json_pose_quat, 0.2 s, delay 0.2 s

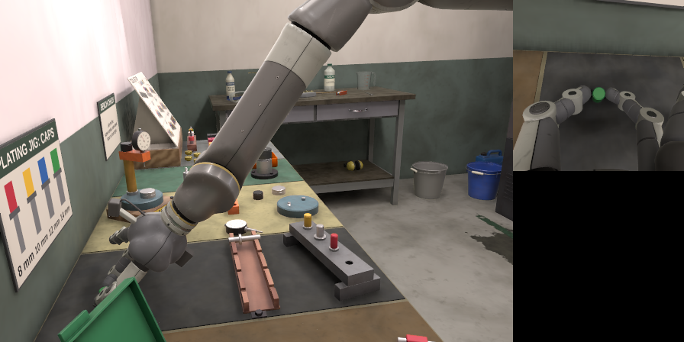R 906 -41 28, 72 -5 -69, 0 -100 7, 21, tips 0 -24 176, 30 123 158, 0 21 178, -30 125 157. Camera 687 592 425, -7 -95 -30, -100 9 -4
{"arm": {"position": [0.906, -0.041, 0.028], "rotation": [0.033, 0.920, 0.012, 0.391], "gripper": 0.021, "thumb": [0.000, -0.024, 0.176], "index": [0.030, 0.123, 0.158], "middle": [0.000, 0.021, 0.178], "ring": [-0.030, 0.125, 0.157]}}

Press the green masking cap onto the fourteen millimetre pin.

{"arm": {"position": [0.906, -0.042, 0.027], "rotation": [0.034, 0.919, 0.012, 0.392], "gripper": 0.002, "thumb": [0.000, -0.017, 0.174], "index": [0.030, 0.124, 0.158], "middle": [0.000, 0.009, 0.174], "ring": [-0.030, 0.123, 0.158]}}
